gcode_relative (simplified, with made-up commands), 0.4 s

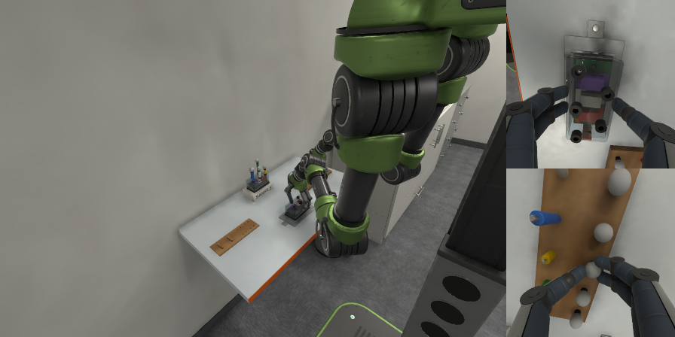R 531 -328 887, 1 0 -100, -94 -35 -1, 10, tips 0 -13 144, 12 14 146, -12 14 146. L 449 -59 909, 0 -1 -100, 100 0 0, 53, tips 0 35 145, 12 -35 146, -12 -35 146. Base. Camera -68 627 1611, 65 -56 -51, -69 -72 -9

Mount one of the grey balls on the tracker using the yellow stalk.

T1 G91 G1 X-0.2 Y0.3 Z0.3 A0.0 B0.0 C0.0 S0.0
T2 G91 G1 X-0.9 Y0.1 Z-15.4 A0.0 B0.0 C0.0 S36.5
T2 M100 (thumb) 0.0 -22.1 -12.4
T2 M100 (index) 0.0 18.5 -7.0
T2 M100 (middle) 0.0 18.5 -7.0
